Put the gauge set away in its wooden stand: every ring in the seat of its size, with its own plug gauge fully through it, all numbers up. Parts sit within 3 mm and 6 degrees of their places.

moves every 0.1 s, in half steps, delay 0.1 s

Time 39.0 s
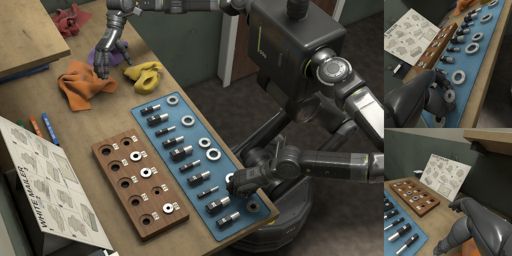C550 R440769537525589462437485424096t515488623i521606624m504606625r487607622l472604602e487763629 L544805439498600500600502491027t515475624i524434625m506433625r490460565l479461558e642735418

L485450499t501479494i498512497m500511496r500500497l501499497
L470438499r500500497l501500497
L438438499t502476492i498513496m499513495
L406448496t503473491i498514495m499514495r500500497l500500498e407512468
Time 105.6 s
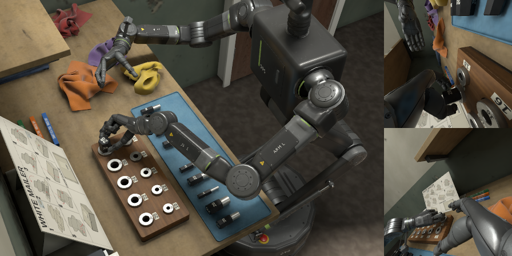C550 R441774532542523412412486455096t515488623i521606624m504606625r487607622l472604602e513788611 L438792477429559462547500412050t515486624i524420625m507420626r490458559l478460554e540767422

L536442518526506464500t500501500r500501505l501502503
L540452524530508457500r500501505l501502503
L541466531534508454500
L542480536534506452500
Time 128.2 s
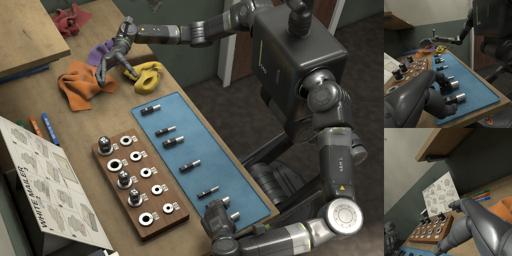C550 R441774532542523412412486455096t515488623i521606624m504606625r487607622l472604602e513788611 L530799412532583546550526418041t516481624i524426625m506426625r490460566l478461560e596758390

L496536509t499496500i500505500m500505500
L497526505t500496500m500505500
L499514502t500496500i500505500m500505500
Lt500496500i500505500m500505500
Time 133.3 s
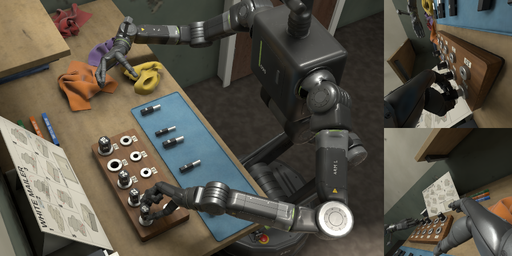C550 R441774532542523412412486455096t515488623i521606624m504606625r487607622l472604602e513788611 L473792412424554463543498410020t516471624i524437625m507436625r490457556l478459551e594765392

L502508501
L502510501
L502508501
hold
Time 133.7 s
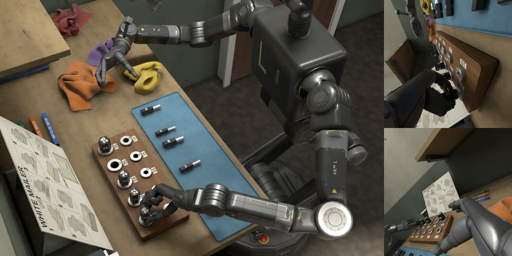C550 R441774532542523412412486455096t515488623i521606624m504606625r487607622l472604602e513788611 L473794412424554463543498410020t516471624i524437625m507436625r490457556l478459551e594766393

hold
L504498502t501475491i498512496m499513494
L502498501500498500500t500488497i499506499m499506498
L502498501500496500500t500501500i501500500m501500500
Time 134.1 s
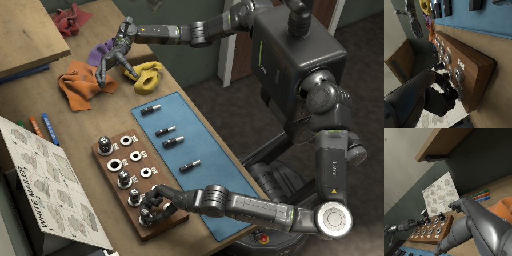C550 R441774532542523412412486455096t515488623i521606624m504606625r487607622l472604602e513788611 L473795412424554463543498410020t516471624i523437625m506436625r490457556l478459551e594766393

L502498501500494500500i500499500m500499500
L502498501t500501500i500498500m500498500
L502498501500496500500t500501500i499498500m500498500
L504496502500494500500t500503500i500497500m500497500
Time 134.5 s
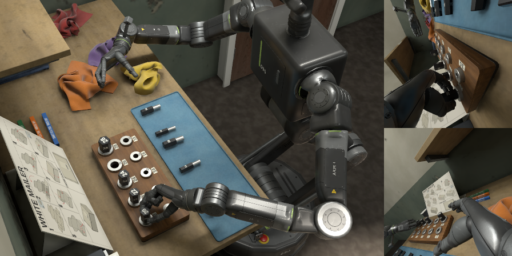C550 R441774532542523412412486455096t515488623i521606624m504606625r487607622l472604602e513788611 L473795412425554461545498411025t516474624i524435625m506433626r490457556l478459551e594767393

L509486504t500509500i500491500m500492500r500500503l500501501
L518472509502498496500t499513500i500486500m500487500r500502506l501502505
L528454511511502487500t499512500i500486500m500487500r500501504l500501504
L533444514518504477500r500502506l500501503
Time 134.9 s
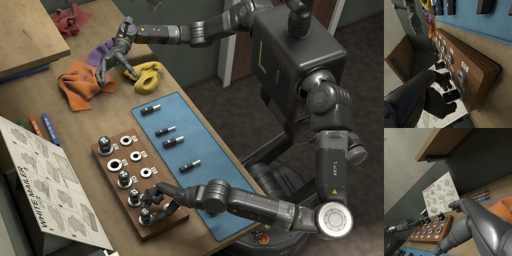C550 R441774532542523412412486455096t515488623i521606624m504606625r487607622l472604602e513788611 L475792413427555460547498412045t515484624i523424625m507423626r490458560l478460554e595765392

L536444513525504468500r500502503l500500502
L540452513530504461500r500502503
L547464509533504460500r500500502l501500502
L550478507534506459500r500500502
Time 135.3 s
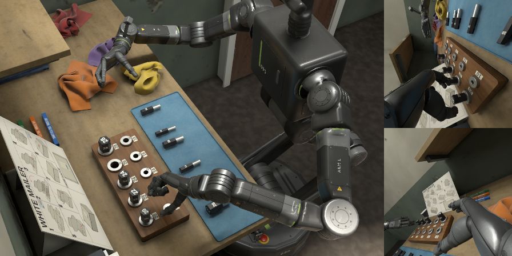C550 R441774532542523412412486455096t515488623i521606624m504606625r487607622l472604602e513788611 L483783416441576473545504411056t515489624i524418625m507418626r490460564l478460556e594757390

L553488506534506459500l500500502
L553494506532504458500l500500502
L554500504532504458500
L554504504531504459500
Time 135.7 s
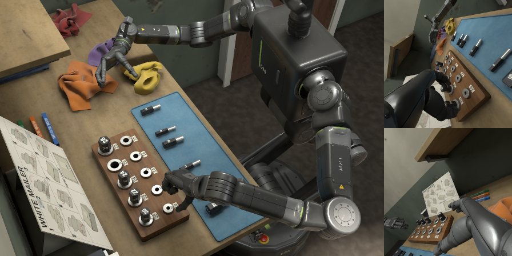C550 R441774532542523412412486455096t515488623i521606624m504606625r487607622l472604602e513788611 L494781418464593494544511411056t515489624i524418625m507418626r490460566l478461558e593755389

L554508504533506460500
L555508502532504458500e496496500
L552510503532504458500e496498500
L552510503532504458500
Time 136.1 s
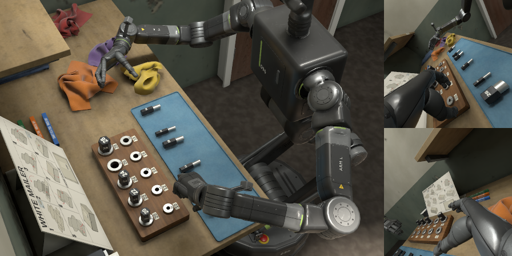C550 R441774532542523412412486455096t515488623i521606624m504606625r487607622l472604602e513788611 L506783420492598516546518413056t515489624i524418625m507418626r490460566l478460559e593754389

L551518505531506459500
L548524506531506459500
L545532508529504463500
L544538510525504468500
